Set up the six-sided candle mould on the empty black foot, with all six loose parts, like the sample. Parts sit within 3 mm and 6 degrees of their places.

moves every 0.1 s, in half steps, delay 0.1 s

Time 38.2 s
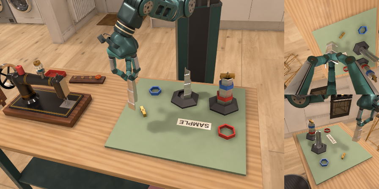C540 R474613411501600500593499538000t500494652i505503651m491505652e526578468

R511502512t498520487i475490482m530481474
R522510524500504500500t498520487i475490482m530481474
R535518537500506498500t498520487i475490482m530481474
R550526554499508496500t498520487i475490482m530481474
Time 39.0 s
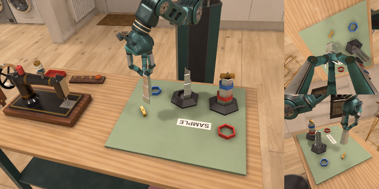C540 R491622430504600499595497530000t500494652i505503651m491505652e540596486

R581544586502512491500t498520487i475491482m530481473
R577540577502512491500t498520487i475491482m530481473
R573536565503510493500t498520487i475491482m530481473
R565528540503506495500t498520488i475491483m530481474
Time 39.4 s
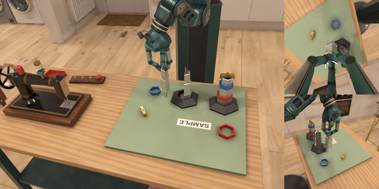C540 R506630445508600499597492522000t500494652i505503651m491505652e550603498

R558520513t498519488i476491483m530481474
R544512494t498519487i476491483m530481473
R530508489t498520487i476492483m530481473
R517504494t498520487i476492483m530481473
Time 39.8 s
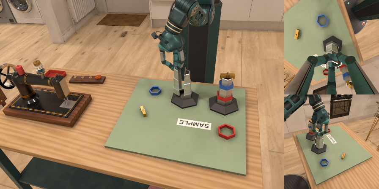C540 R519635450510600500598490520000t500494652i506503651m491505652e557606506

Rt498519488i476492483m530481473
Rt498519488i476492483m530481473
R500498500t498519488i476492483m530481473
Rt498519488i476492484m530481473
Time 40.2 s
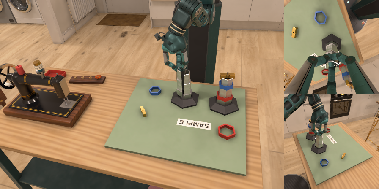C540 R521635449510599500598490520000t500494652i506503651m491505652e557606506

Rt498519488i476492484m530481473
Rt498519488i476492484m530481473
Rt498519488i476492484m530481473
Rt498519488i476492484m530481473
R502500500498498499500t498519488i476493484m531481473
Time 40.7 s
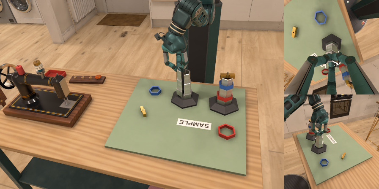C540 R521635449510599500598490520000t500494652i506503651m491505652e557606506

R504504499498496499500t498519488i476493484m531481472
R502510500498496499500t498519488i476493484m531481472
R502516500t498519488i476493484m531481472
R500518500t498519488i476493484m531481472
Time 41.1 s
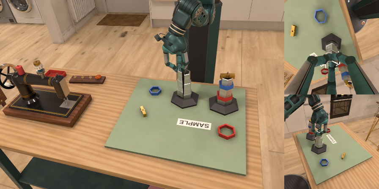C540 R521637449511599499597489522000t500494652i506503651m491505652e558606507

R500518500t498519488i476493484m531480472
R500512500t498519488i476493484m531480472
Rt498519488i476493484m531480472
Rt498519488i476493484m531480472
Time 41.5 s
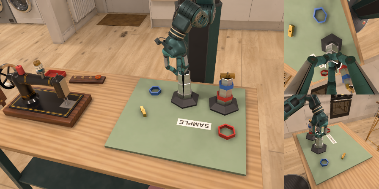C540 R521640449511599499597489522000t500494652i506503651m491505652e558606508

Rt497519488i476493484m531480472
Rt498518489i478492486m530481474
R500500500t499509495i489497494m516490489
Rt500499500i499500500m501500500
Ri501500500m499500500
Rt500499500i501501500m499501500
Rt500498499i502501499m499501499
Rt500497499i503502499m498501499
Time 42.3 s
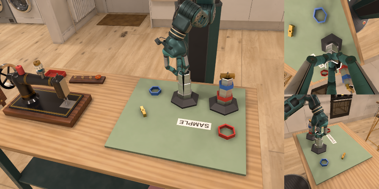C540 R521640449511599499597489522003t500492652i507504652m489506653e558606508

Rt500489500i509505500m493504499
Rt500491501m492504500
Ri506503501m492504500
Rm495503500
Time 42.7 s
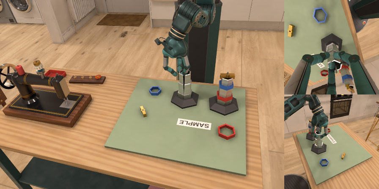C540 R521640449511599499597489522020t500482652i515509652m483510652e558606508

hold
hold
R500494500
R500488500m500500501
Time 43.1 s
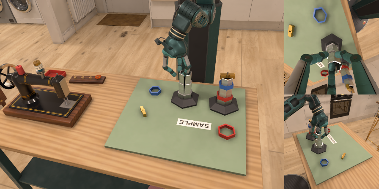C540 R521640449511599499597489522024t500482652i516509652m480512652e558606508

R500482500m501499500
R500478500m502499500
R500466500m502499500
R500456500m502499500
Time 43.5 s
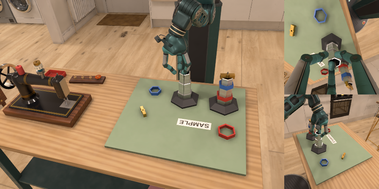C540 R521637449511599499597489522023t500482652i516509652m480511652e558606507

R500460498
R500474500m502499500
R500486500
hold
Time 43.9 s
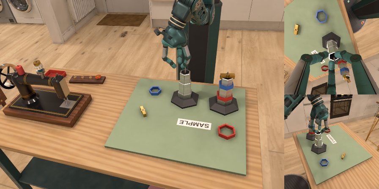C540 R521629449511599499597489522021t500482652i516509652m483510652e556605504

hold
hold
R509490496500492500500t500494500i505503500m495503500
R522480489499484502500t500488500i510506500m491505500
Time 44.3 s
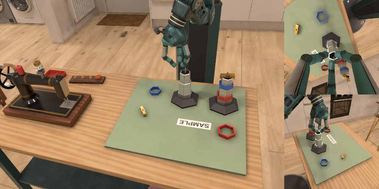C540 R521628449511599499597489522021t500481652i516509652m483510652e556605503

R544478469499474504500t500484500i514508500m486508500
R564488446499466506500t500482500i516509500m484509500
R570516420497466505500i512507500
R568546402497470505500
